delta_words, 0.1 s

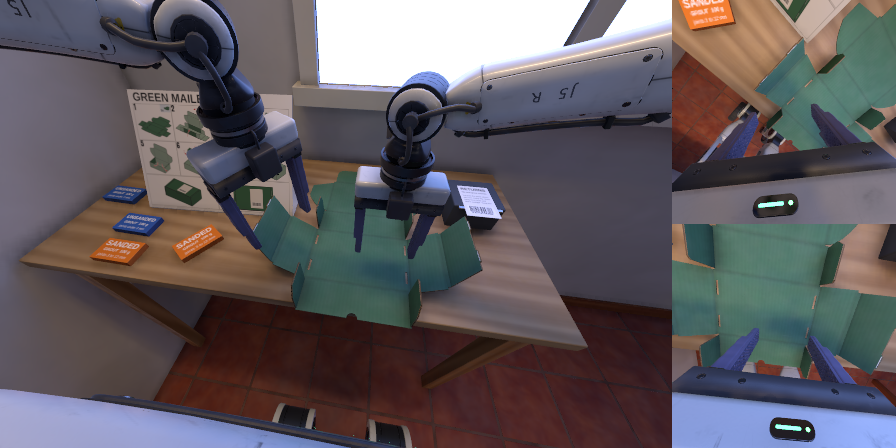R 96 354 267, 1 100 -1, 99 -1 -16, 91. L -99 288 274, 9 99 6, 71 -10 70, 99. Base. Head 8 47. Camera 1245, 0 73 68, 100 0 0

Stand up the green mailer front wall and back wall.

R left 9 down 47 near 1 open 5 L right 10 down 1 near 15 tipnear 1 ccw 14 tipleft 1 open 11 B500500500
